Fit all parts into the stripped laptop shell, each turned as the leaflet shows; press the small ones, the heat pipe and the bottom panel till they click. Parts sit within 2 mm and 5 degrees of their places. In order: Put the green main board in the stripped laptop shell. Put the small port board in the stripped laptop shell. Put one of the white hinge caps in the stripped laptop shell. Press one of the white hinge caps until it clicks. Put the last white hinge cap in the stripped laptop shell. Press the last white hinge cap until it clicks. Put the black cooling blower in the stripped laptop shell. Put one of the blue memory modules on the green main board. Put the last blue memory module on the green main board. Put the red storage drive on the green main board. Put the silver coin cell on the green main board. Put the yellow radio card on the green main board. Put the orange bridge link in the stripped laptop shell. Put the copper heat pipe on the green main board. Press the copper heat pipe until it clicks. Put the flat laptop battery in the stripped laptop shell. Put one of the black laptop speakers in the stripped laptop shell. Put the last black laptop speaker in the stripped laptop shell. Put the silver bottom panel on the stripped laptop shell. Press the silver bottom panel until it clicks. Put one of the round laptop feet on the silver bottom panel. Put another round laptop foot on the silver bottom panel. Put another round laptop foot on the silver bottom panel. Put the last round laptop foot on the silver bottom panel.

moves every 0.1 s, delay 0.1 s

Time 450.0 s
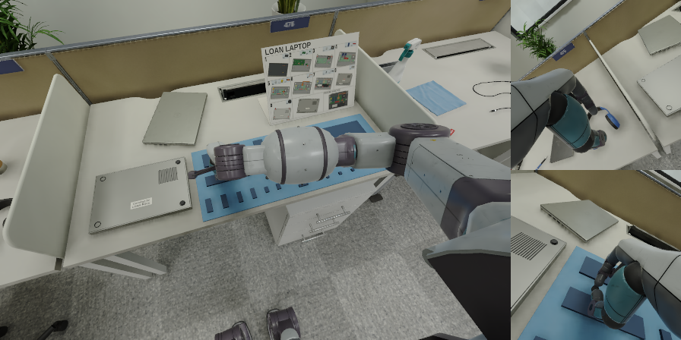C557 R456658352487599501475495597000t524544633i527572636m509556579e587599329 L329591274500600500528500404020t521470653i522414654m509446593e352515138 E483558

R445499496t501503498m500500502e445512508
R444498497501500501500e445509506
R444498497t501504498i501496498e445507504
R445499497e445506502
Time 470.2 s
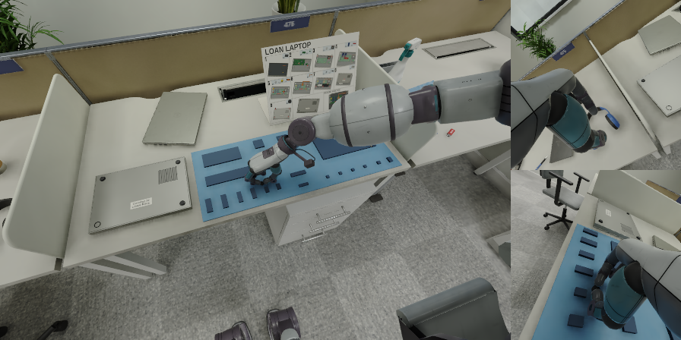C557 R502664344495599487400494493000t524543633i527572635m509555579e622553329 L329591274500600500528500404020t521470653i522414654m509446593e352515138 E483558

R456488496500503500500e467489524
R448492495500504500500e459491527
R444494493500504500500e453492528
R445497491501504500500e450495526
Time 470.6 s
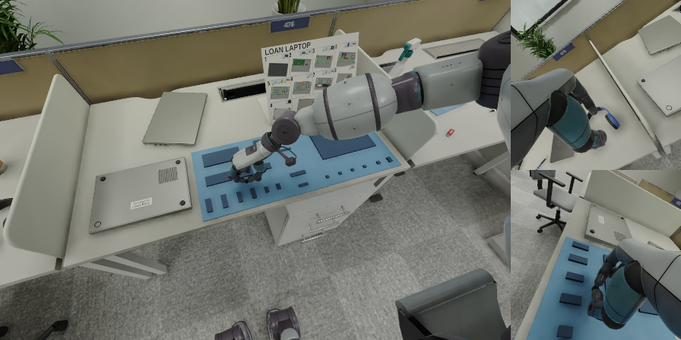C557 R483660342495599487400494498000t524543633i527572635m509555579e606550341 L329592274500600500528500404020t521470653i522414654m509446593e352515138 E483558

R446498491501504500500e452501521
R446498490501504501500e456510516
R446498488500504501500
R446498486500504500500
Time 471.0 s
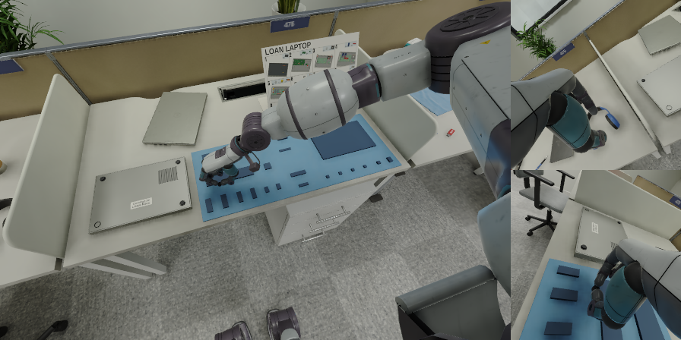C557 R460658338494599488400495503000t524543633i527572635m509555579e586552348 L329591274500600500528500404020t521470653i522414654m509446593e352515138 E483558

R446498486501504501500
R446498486501504501500e462527502
R447499485501504501500e459526501
R447498486501504501500e458524500
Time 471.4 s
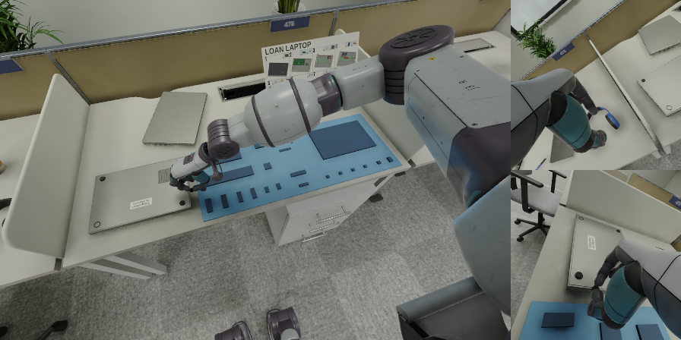C557 R437658331494599488401495509000t524543633i527572635m509555579e569562350 L329591274500600500528500404020t521470653i522414654m509446593e352515138 E483558

R447500485501505500500e457525498
R446498486501505501500e455523496
R447499484501504501500e454521494
R448499483501504501500e454520492
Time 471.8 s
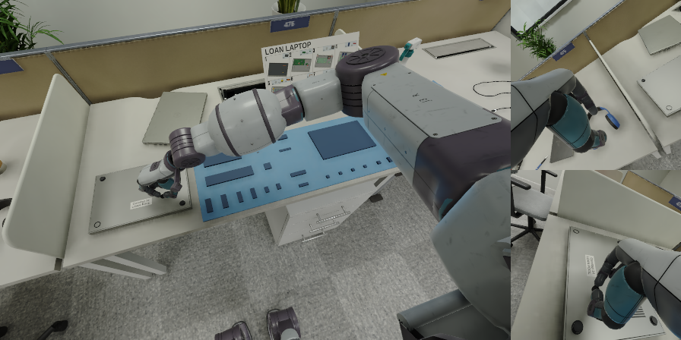C557 R414657325493599488401495515000t524543633i527572635m509555579e549571349 L329591274500600500528500404020t521470653i522414654m509446593e352515138 E483558

R448498481501504501500e453519489
R448499479501504500500e452519487
R449501477501504500500e452518485
R450502476501504501500e452517483
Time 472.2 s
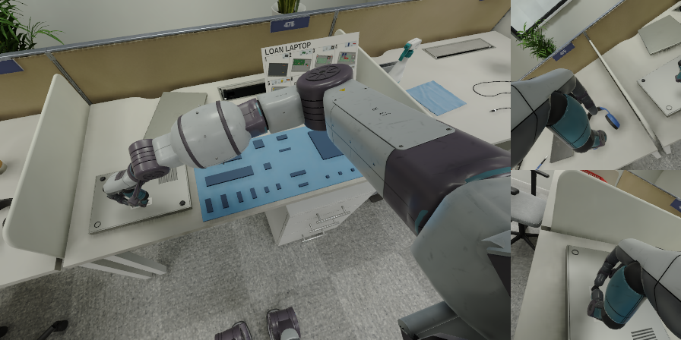C557 R392657317492599489402495520000t524543633i527572635m509555579e528578344 L329591274500600500528500404020t521470653i522414654m509446593e352515138 E483558

R454504477501504501500e456516481
R460506480501504501500e461515481
R471510485501503500500
R483513491
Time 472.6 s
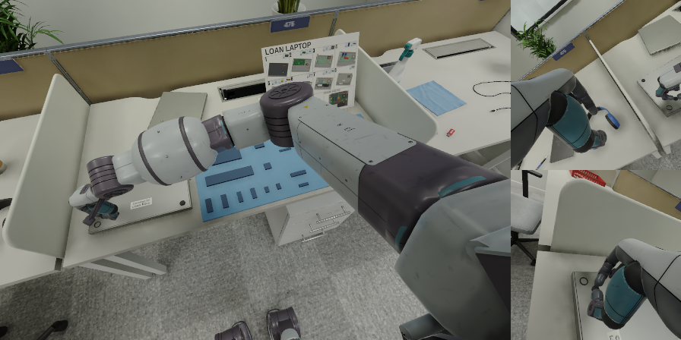C557 R374659308491599489403494526000t524543633i527572635m509555579e512583337 L329591274500600500528500404020t521470653i522414654m509446593e352515138 E483558

R493511497500501501500
hold
hold
hold
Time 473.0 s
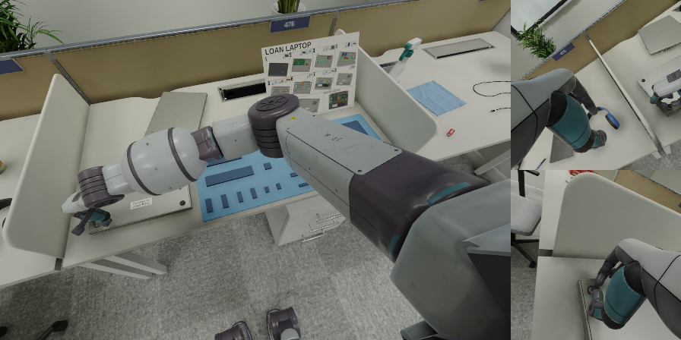C557 R370662306491599489404494527000t524543633i527572635m509555579e510585335 L329591274500600500528500404020t521470653i522414654m509446593e352515137 E483558

hold
R499501499
R498501498
R498502497
